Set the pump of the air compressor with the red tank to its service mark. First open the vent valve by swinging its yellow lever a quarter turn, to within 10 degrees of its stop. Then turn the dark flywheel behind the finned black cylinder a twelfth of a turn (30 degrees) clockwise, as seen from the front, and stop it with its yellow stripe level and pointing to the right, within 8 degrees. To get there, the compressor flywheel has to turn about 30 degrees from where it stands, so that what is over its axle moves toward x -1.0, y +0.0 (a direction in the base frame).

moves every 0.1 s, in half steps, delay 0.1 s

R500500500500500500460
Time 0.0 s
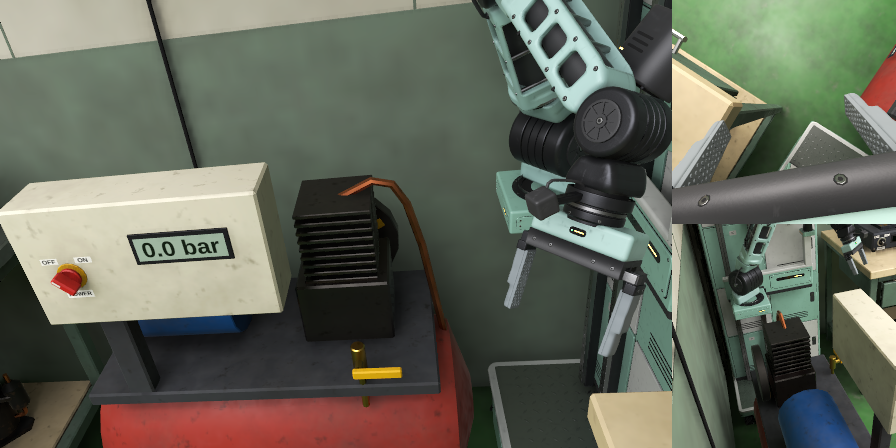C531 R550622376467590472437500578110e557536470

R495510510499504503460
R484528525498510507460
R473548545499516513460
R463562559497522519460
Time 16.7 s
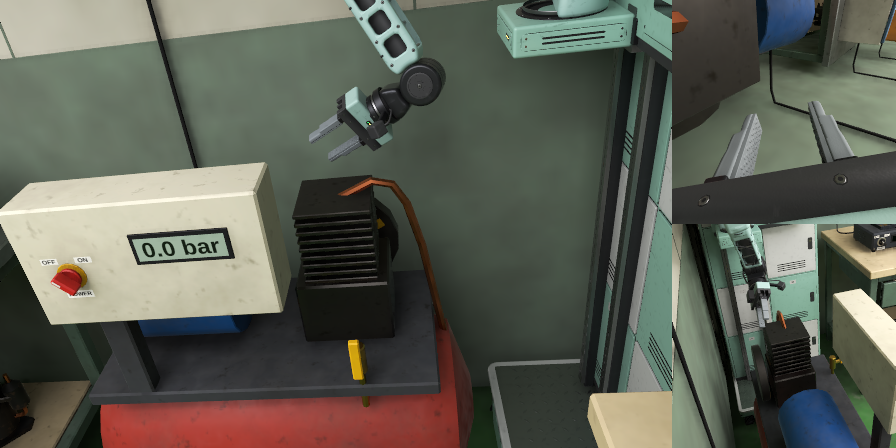C531 R481615510415550516447419473047e500509520

R501498508570458486500e499490481
R501496508570456486500e502490482
R503496507572458487500e499492481
R501496508572456487500e500492478
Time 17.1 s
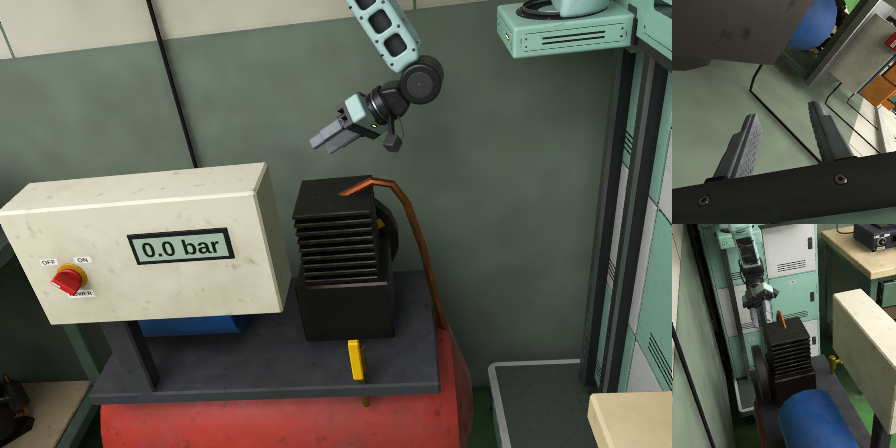C531 R481615512415551515456449426047e500507516

R502496510572456487500e500492478
R499494509572456487500e500490478
R501494508572456487500e501490480
R499494509572458487500e501490480
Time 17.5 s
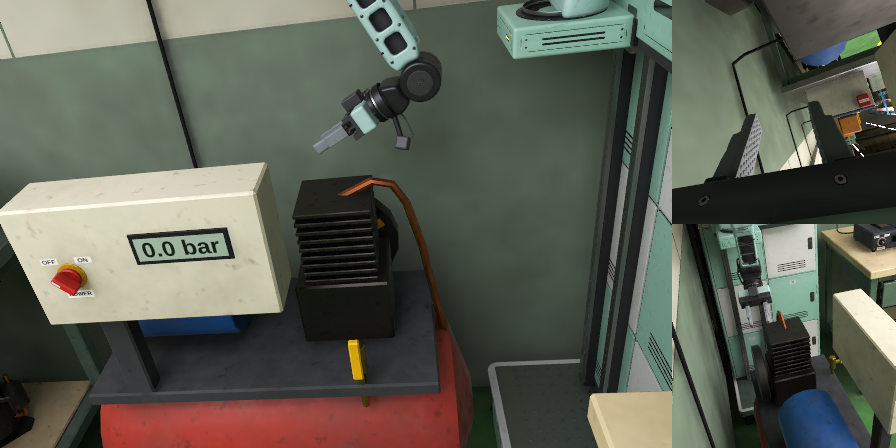C531 R481615513415551515482497402047e500506512

R499494509572456487500e500490478
R499492509572458487500e501490480
R499492509572456487500e503490480
R499490509570458488500e503490480
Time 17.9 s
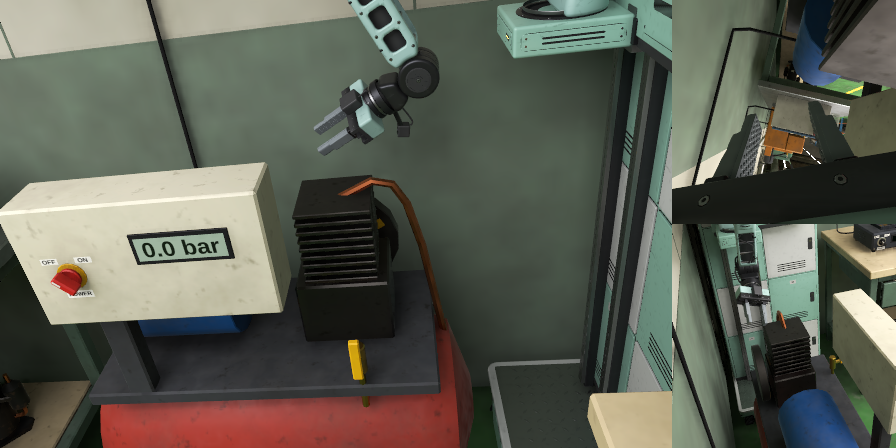C531 R480614515415551514509540409047e500504508

R499490509570458488500e503490480
R499490509568460488500e503492480
R499492509567460489500e502494482
R497490510565460490500e502494482
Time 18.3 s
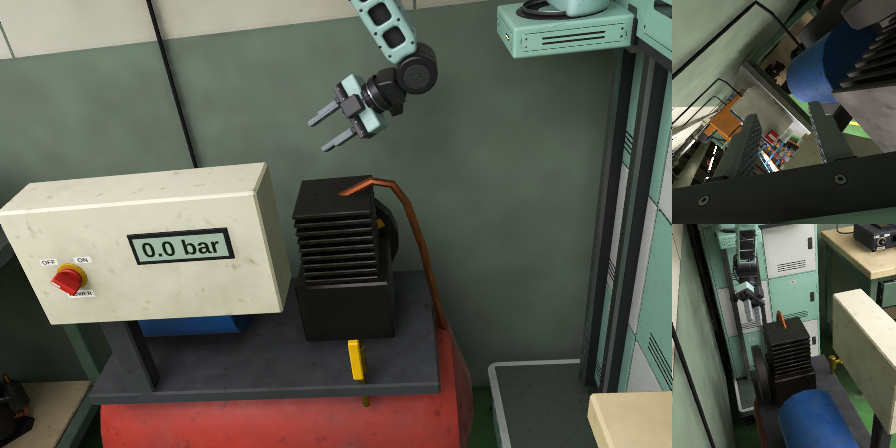C531 R480612518416552515539578451047e501502504

R497488510564462488500e505490479
R497488508562464489500e505490481
R498488507560464489500e504490483
R498490507558464490500e503494486
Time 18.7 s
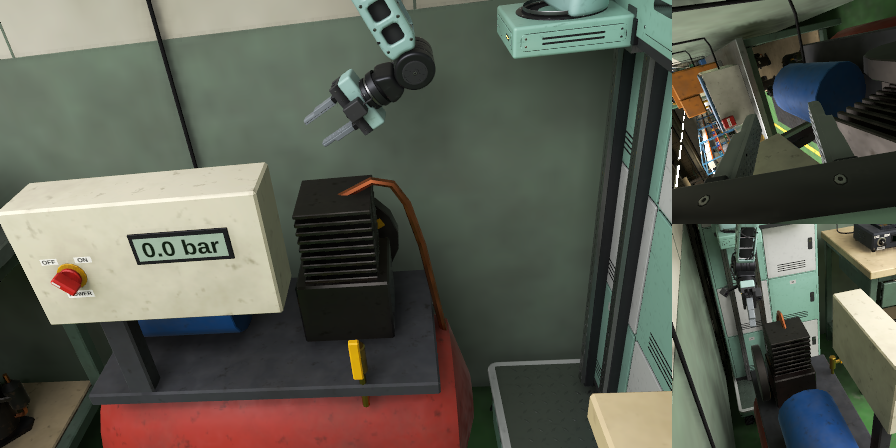C531 R479610519416552515552585501047e501500500

R498488507558466490500e504494483
R498488507555468492500e503494486
R498488507553470492500e503494486
R498490505550472491500e504494488
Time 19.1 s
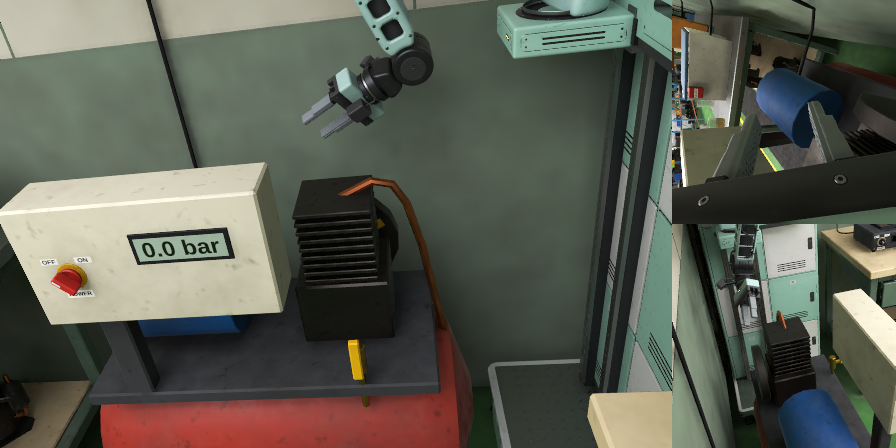C531 R478608521416551515552572546047e502498497

R498490505546474493500e504494488
R498488505545474493500e504494488
R498490505542474492500e504494488
R498490505538478494500e503494490
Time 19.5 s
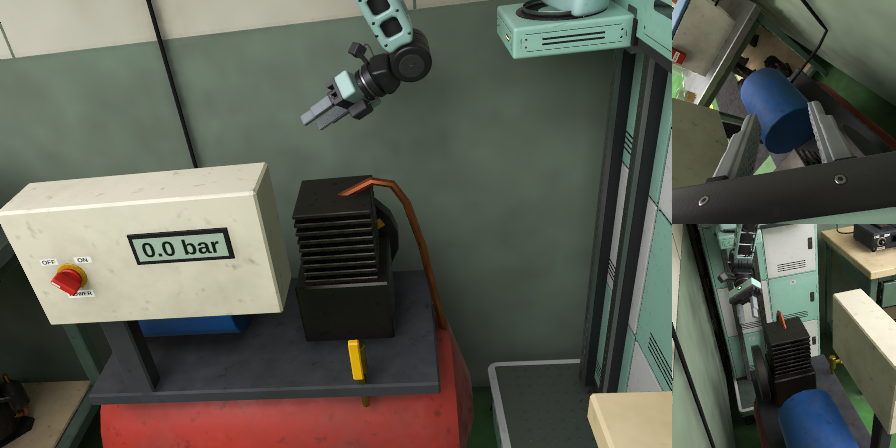C531 R477607522415551516543549576047e503497494

R500490504535480495500e502494493
R499490503532482494500e505496490
R499492503530482495500e503494490
R499492503526484496500e502496493
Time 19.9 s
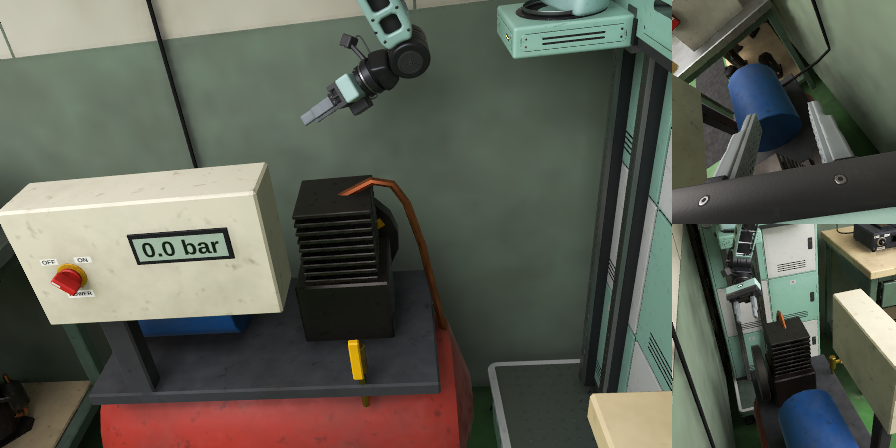C531 R477605524415550516533525591047e503496492

R501494502525486497500e500498496
R501494502520490496500
R501494502518492497500e502498495
R501494502514492497500
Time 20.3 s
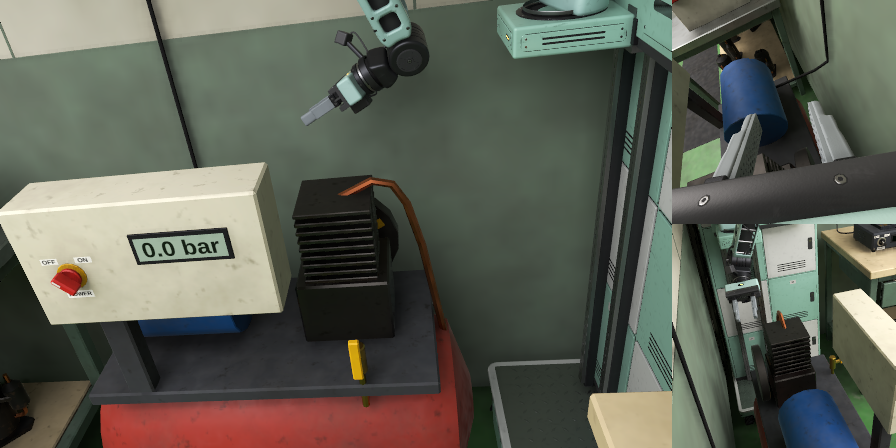C531 R476604524415550516524508597047e504496491

R502496499510494498500
R502496499506496500500
hold
hold
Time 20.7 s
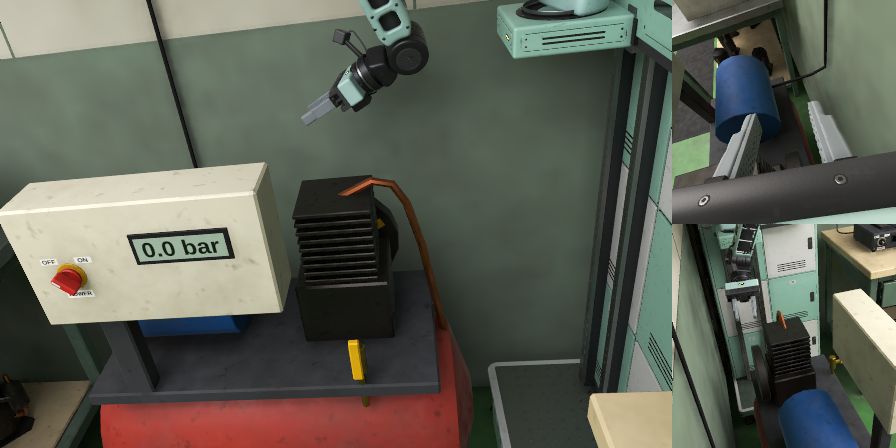C531 R476603524415550517520500598047e504495490

hold
R513518499e487532488
R523540499501498502500e472572472
R536564499e464618452
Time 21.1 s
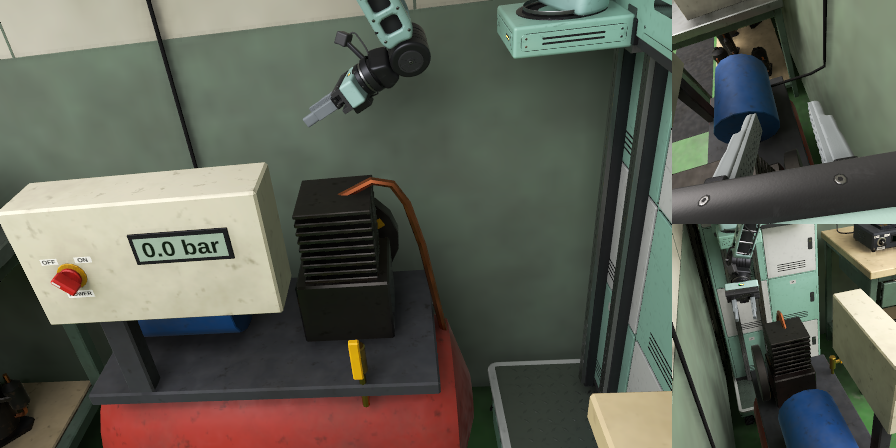C531 R477606525415550517519500598047e503497489

R544576498501498504500e468648433
R550580496501496504500e475650452
R550580491501496502500e485634482
R551580487499494498500e493624483
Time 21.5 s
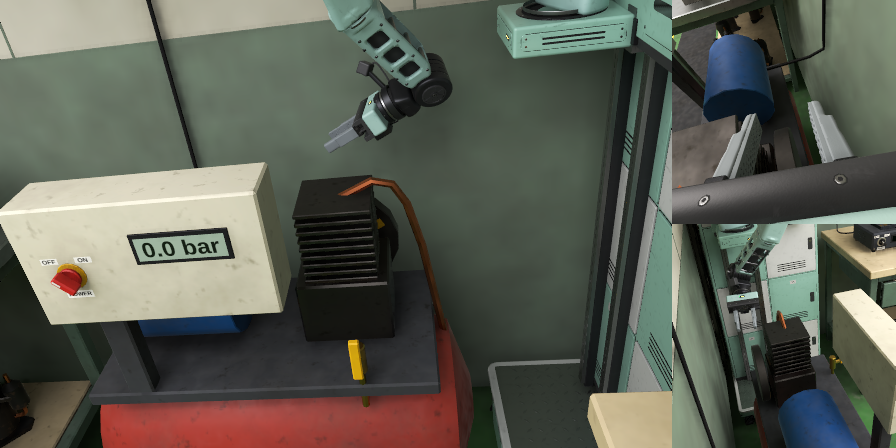C531 R486621524414548515517500599047e497524479

R553580482500492496500e507620469
R547570477500492494500e512596470
R541558480500492494500
R530542484498494494500
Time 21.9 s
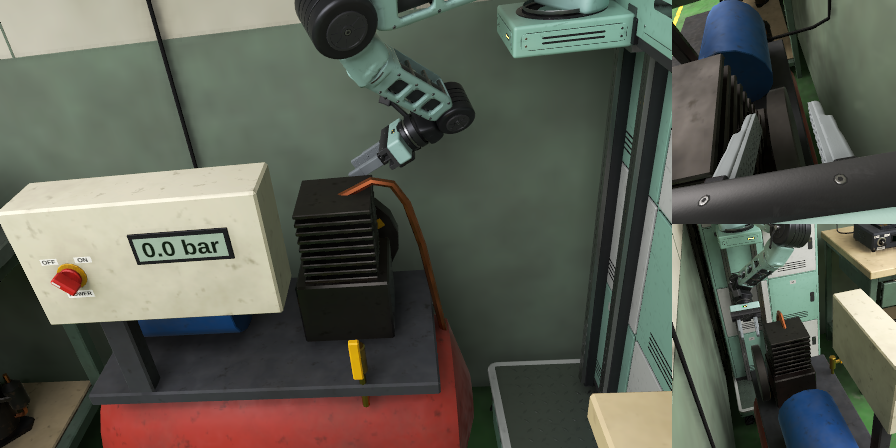C531 R495636521415551510512500599047e497547474

R523528487499494496500e511538483
R512514491e509522479
Re504508488
hold
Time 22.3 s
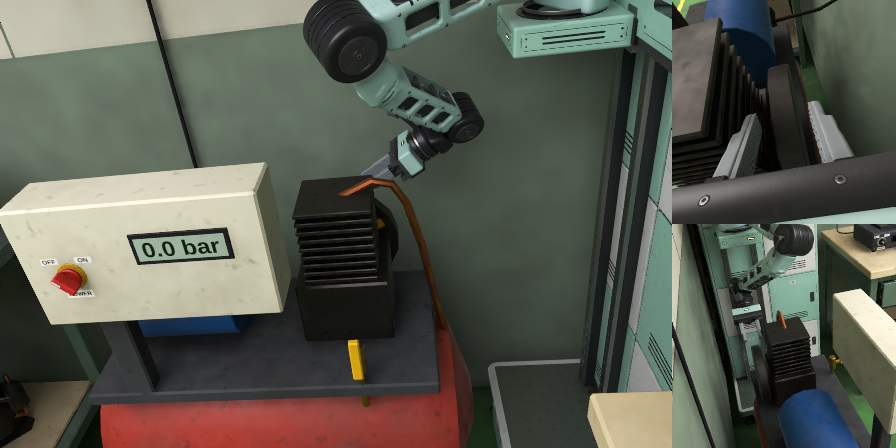C531 R499642518415553507508500600047e500556471

hold
R496512500501500497500
R491526499500500496500
R485538500
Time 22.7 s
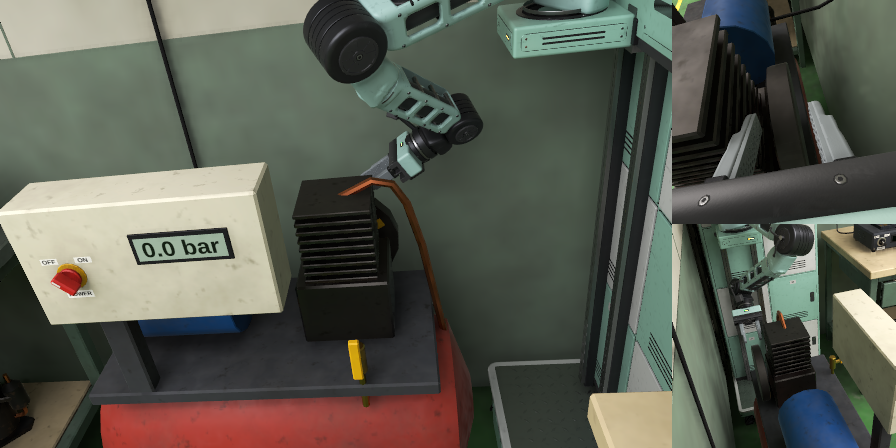C531 R498643519416554507509500600047e500556471

R485540500
R487538499
R489528498500500500460
R493516498500500500460
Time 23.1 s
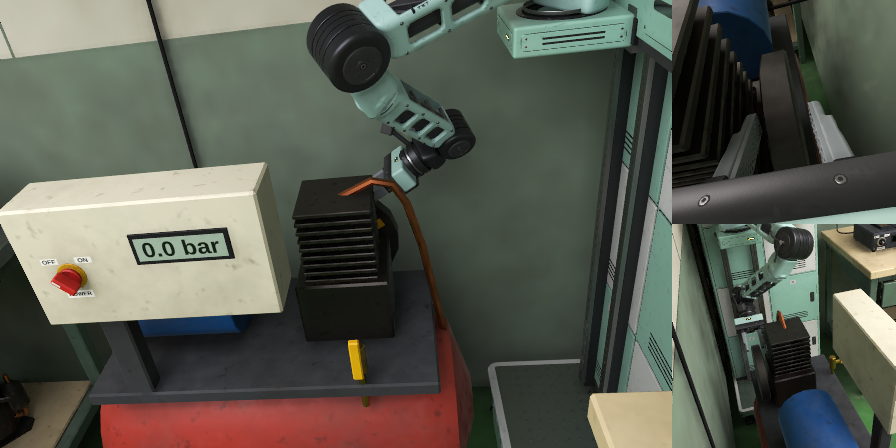C531 R495651518417555507508500600047e500559471

R497508497500500500460
hold
R500500500500500500471
hold
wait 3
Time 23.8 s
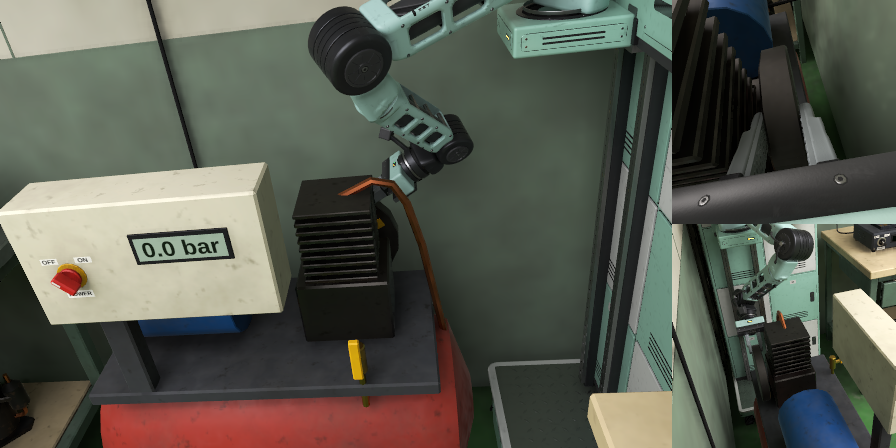C531 R494653518416555507508500600030e501561471

R506502500500500500500
R510506498e500508506
R521512498500500500500e501518508
R529518497e507526502
R535526497499500496500e516540487
